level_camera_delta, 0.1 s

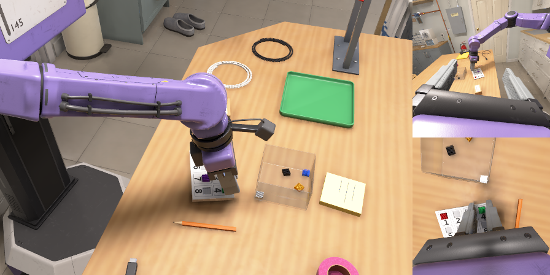R 57 588 467, 27 96 2, 7 0 -100, 22. L 29 336 896, -19 7 -98, -93 32 20, 94. Camera 1482, 1 71 70, 100 -2 0

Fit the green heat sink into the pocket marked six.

R500504500 L500500500
